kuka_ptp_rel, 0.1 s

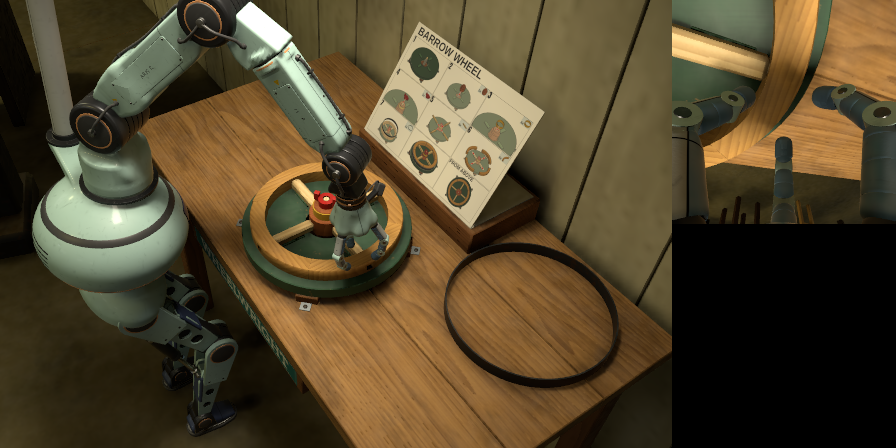R joints 52 34 104 9 32 42, 310 -414 111, 6 -9 -99, -18 -98 7, 56, tips 0 -36 147, 31 18 146, -31 18 147. Torso joints 292. Base. Camera -242 -1194 1207, 37 58 -73, 84 -54 0

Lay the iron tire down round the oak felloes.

PTP_REL {A1 -2.02, A2 -1.68, A3 3.49, A4 -0.97, A5 -7.52, A6 1.99}
GRIP(55.5)
